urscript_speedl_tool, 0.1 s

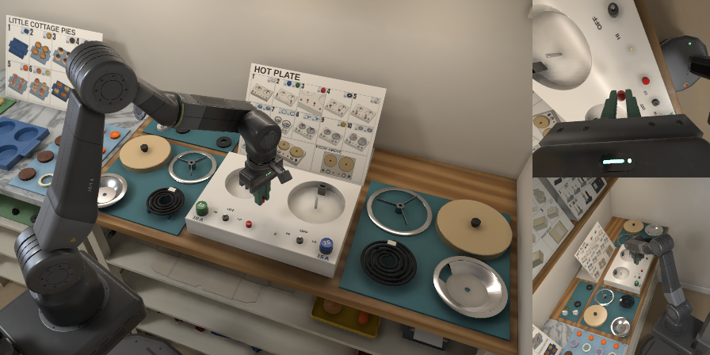R -18 886 811, 0 100 1, -71 0 -71, 15. Base. Camera 1019, -1 71 71, 100 1 0

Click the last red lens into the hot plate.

speedl(in_tool([0.210, 0.076, 0.038, 0.00, 0.00, 0.00]), a=5)
rq_move(255)
set_base([0.000, 0.000, 0.00])
